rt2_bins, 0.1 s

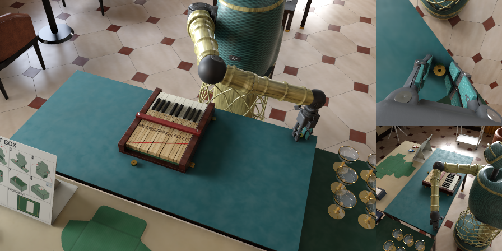R 426 392 818, 0 -1 -100, -51 86 -1, 41. Base. Camera 1642 158 2050, -66 -18 -73, -28 96 2

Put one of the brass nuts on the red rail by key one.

0 128 128 128 128 128 128 222 128 128 128
